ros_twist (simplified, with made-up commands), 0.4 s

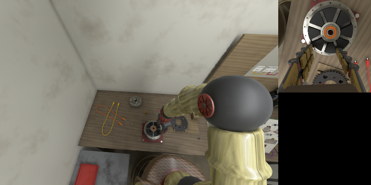R 348 157 119, -1 -1 -100, 78 62 -1, 60. Base. Camera 43 219 973, 53 20 -82, 35 -94 0

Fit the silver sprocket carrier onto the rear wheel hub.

twist: {linear: {x: -0.008, y: -0.006, z: 0.024}, angular: {x: 0.00, y: 0.00, z: 0.00}}
gripper: {position: 0.060}
cmd_vel: {linear: {x: 0.000, y: 0.000}, angular: {z: 0.000}}
